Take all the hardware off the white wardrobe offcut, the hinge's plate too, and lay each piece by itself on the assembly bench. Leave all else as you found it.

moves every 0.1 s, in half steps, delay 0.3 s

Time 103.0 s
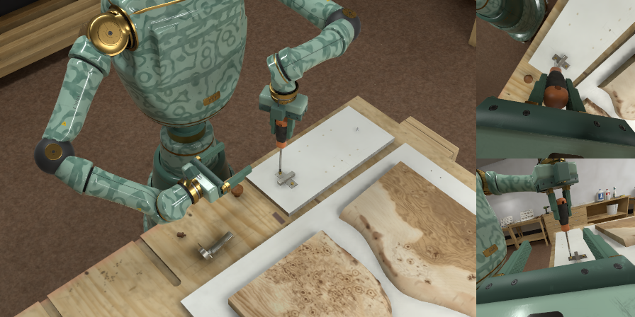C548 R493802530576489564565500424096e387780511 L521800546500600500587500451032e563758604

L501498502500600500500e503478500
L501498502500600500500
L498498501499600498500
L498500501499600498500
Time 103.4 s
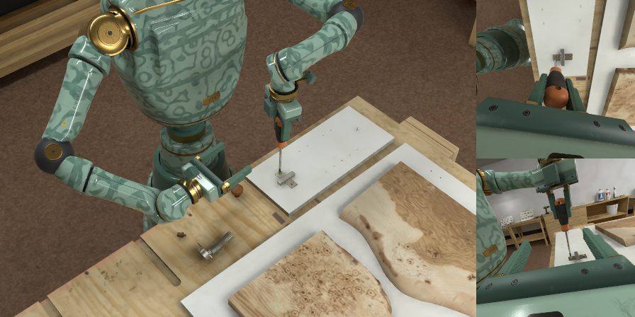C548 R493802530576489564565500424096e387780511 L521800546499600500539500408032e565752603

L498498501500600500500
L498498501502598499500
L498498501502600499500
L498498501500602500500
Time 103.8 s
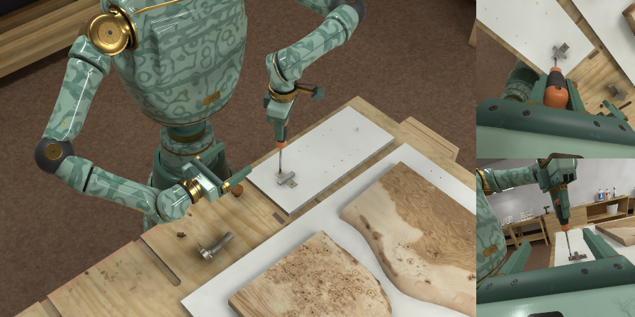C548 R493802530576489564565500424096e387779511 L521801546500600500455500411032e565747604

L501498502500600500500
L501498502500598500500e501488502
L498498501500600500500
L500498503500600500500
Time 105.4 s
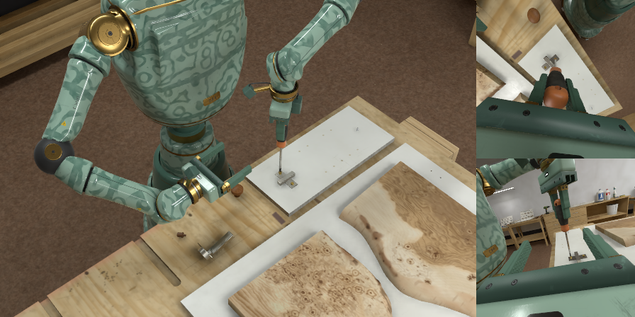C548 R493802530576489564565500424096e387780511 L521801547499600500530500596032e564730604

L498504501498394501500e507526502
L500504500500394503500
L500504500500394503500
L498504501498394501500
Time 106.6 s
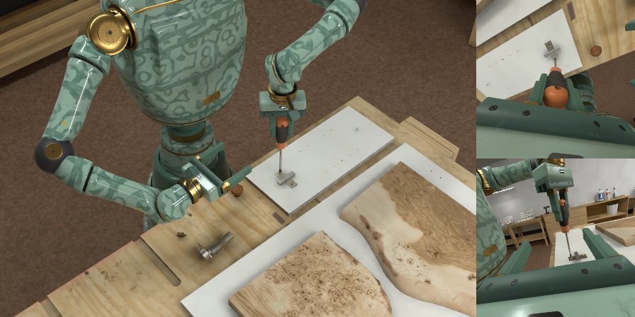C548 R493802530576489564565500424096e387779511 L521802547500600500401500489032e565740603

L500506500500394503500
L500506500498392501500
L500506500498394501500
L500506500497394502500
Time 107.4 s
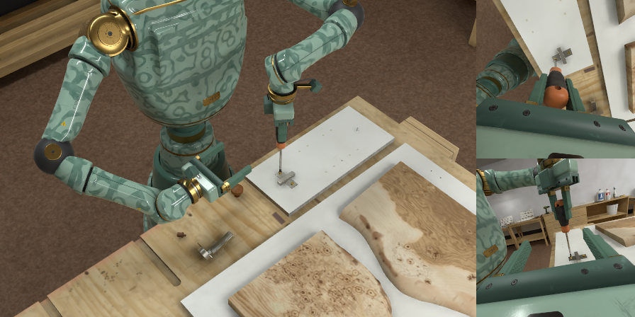C548 R493802530576489564565500424096e387780511 L521801547501600500513500401032e565751603

L500506500498402501500
L498506501498438501500
L500506500
L500506500500494503500
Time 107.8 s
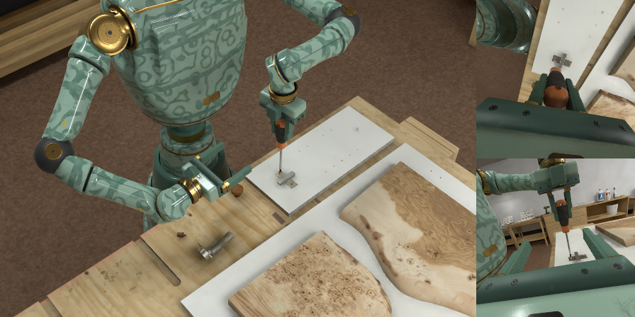C548 R493802530576489564565500424096e387779511 L521801546500600501580500440032e563758603

hold
L500504500
L498498501
L500490503498506501500
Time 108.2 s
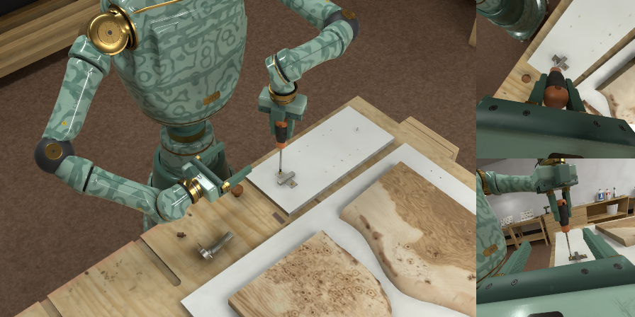C548 R493802530576489564565500424096e387779511 L521801547501600501593500463032e563760603

L500488503498540501500
L500494500500578500500
L500498500502596499500
L502498499500600500500
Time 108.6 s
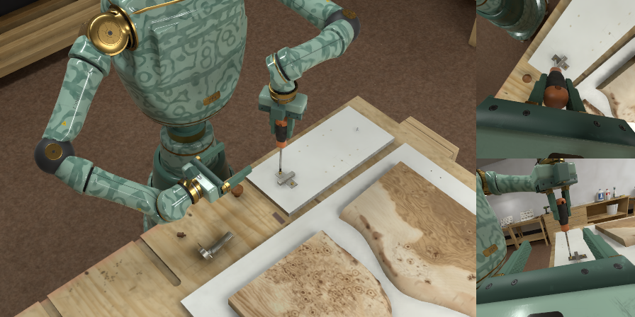C548 R493803530576489564565500424096e387779511 L521800547500600500590500457032e563760603

L500498500500600500500
L500498500500600500500
L500498500500600500500
L500498500500600500500
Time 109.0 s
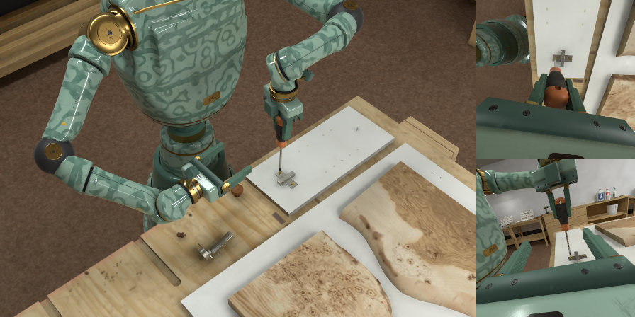C548 R493802530576489564565500424096e387779511 L521800546500600500539500408032e564754604

L500498500499600498500e502480499
L500498500499600498500
L498498501502600499500
L498498501502600499500
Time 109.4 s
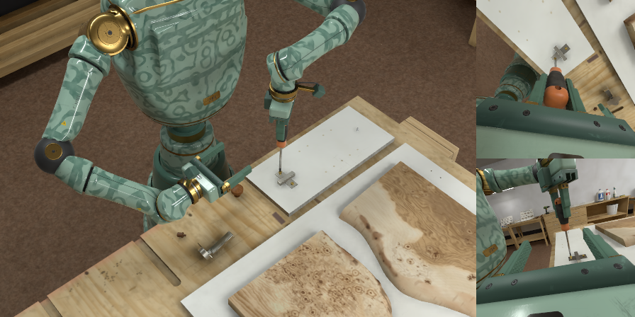C548 R493802530576489564565500424096e387779511 L521800546500600500465500406032e565747604

L498498501500600500500
L498498501500600500500
L498498501500600500500
L498498501500600500500
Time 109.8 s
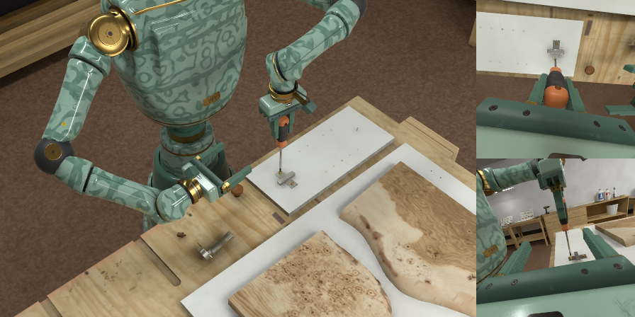C548 R493802530576489564565500424096e387780511 L521800546500600500410500457032e565742603

L500498503500600500500
L498500504500600500500
L500498503502600499500
L498498501500600497500
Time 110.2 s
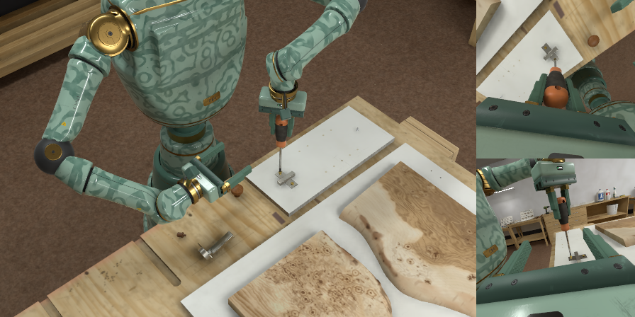C548 R493802530576489564565500424096e387780511 L521800546499600500405499532032e565737604

L498498501500600500500e497488500
L500498503500600500500
L501498502500600500500
L501500502502596499500
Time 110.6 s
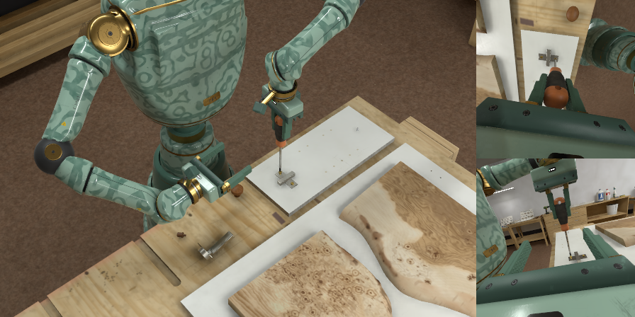C548 R493802530576489564565500424096e387780511 L521800547500600500446500584032e564733603

L500508503502574499500
L498512501500540500500
L498510501500480500500
L498506501498424501500
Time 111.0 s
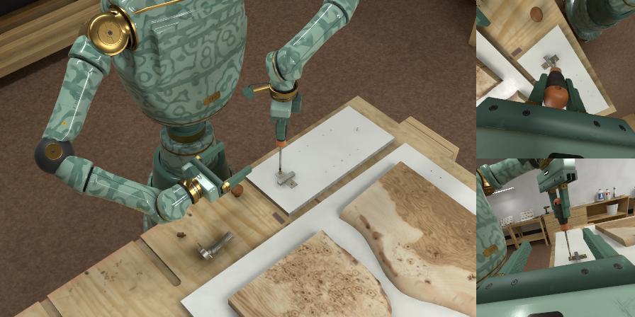C548 R493803530576489564565500424096e387780511 L521800547500600500524500597032e563730604

L500504500500400503500
L499504498500394503500e506526501
L499504498498394501500
L500504500498394501500
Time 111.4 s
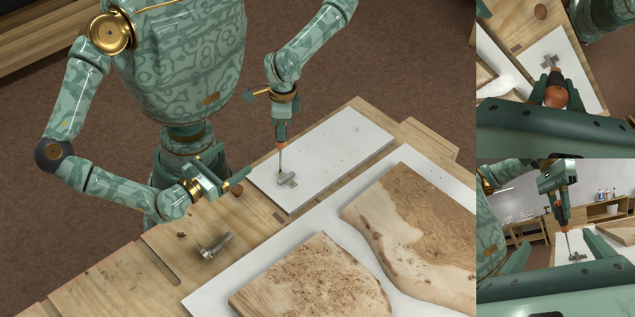C548 R493802530576489564565500424096e387780511 L521801547500600500499500600032e563731603

L500504500498394504500
L500504500500394503500
L499504498498396501500
L500504500498396501500
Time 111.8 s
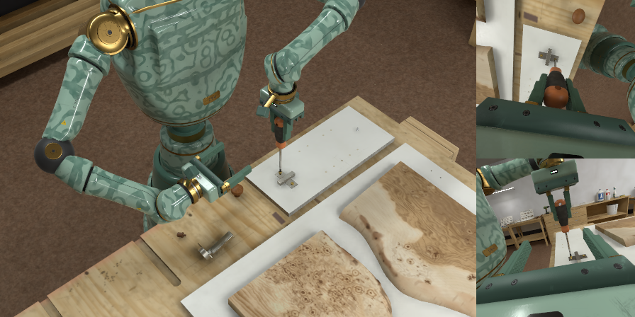C548 R493802530576489564565500424096e387779511 L521801547500600500435500576032e564735603

L502504499498394501500e505534504
L502504499498394504500
L502504499498394504500
L500504500498394501500
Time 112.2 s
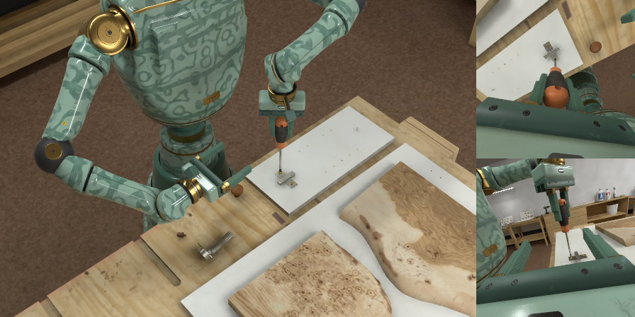C548 R493802530576489564565500424096e387779511 L521801547501600500400501508032e565739603

L500504500498394501500
L500506500498394501500
L503506500498394504500
L503506500498394504500
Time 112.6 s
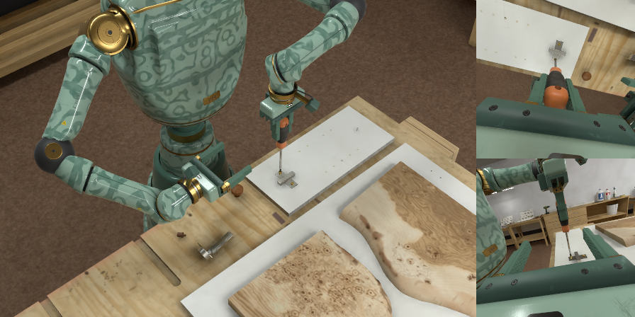C548 R493802530576489564565500424096e387779511 L521801546501600500431501427032e565744603

L501506502498394501500
L498506501498394501500
L500506500498394501500
L500506500500394503500e494542502
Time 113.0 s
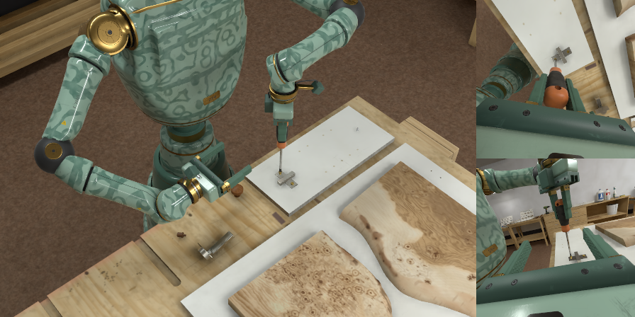C548 R493802530576489564565500424096e387779511 L521801547500600500503500400032e565750604

L501506502498394504500
L498506501497402502500
L498506501498438501500
L500506500500476503500
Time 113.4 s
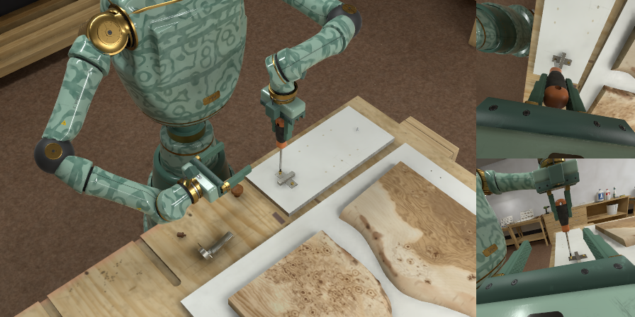C548 R493803530576489564565500424096e387779511 L521801547501600501573500432032e564756603

L500506500
hold
hold
L498498501
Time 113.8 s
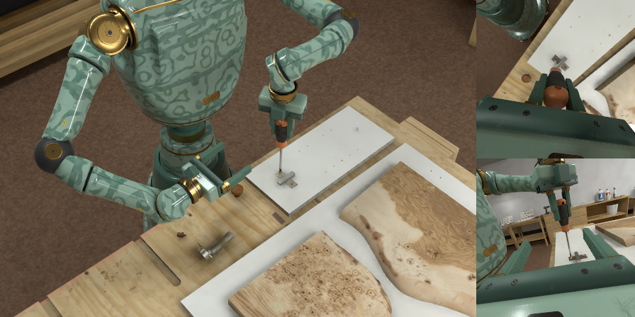C548 R493802530576489564565500424096e387779511 L521801547501600500593500463032e563760603

L498490501500506500500
L500490500501542502500
L500494500500580500500
L500498500500596500500
L500498500500600500500
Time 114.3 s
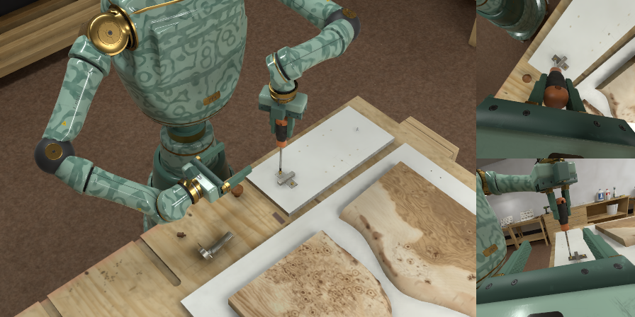C548 R493803530576489564565500424096e387779511 L521800547500600500591500458032e563759603

L502498499500600500500
L500498500500600500500
L500498500500600500500
L500498500499600498500e503480500
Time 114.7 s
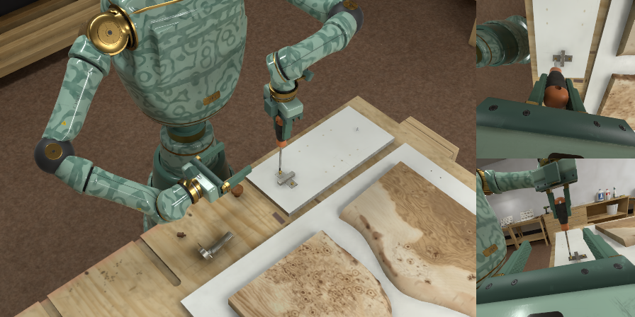C548 R493802530576489564565500424096e387779511 L521800546500600500539500408032e564753604

L500498500499600498500
L498498501500598500500
L498496501500598500500
L498498501502600499500
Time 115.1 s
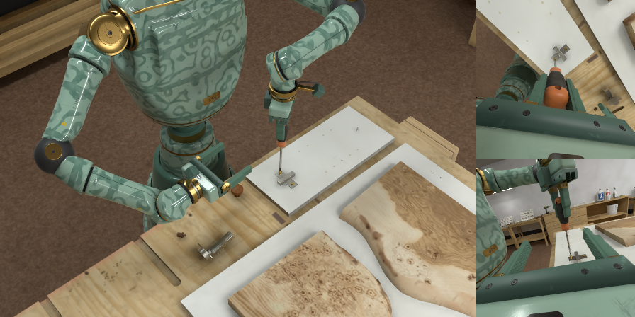C548 R493803530576489564565500424096e387780511 L521800546500600500464500407032e565748604

L498500501502600499500
L497498500500600500500
L498498501500600500500
L500498503500600500500
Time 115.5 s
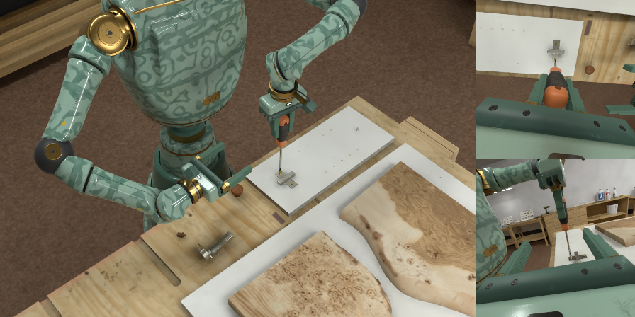C548 R493802530576489564565500424096e387780511 L521800546500600500409500458032e565742604

L500498503500600500500
L498498501500600500500
L498498501500600500500e496486498
L500498503502598499500
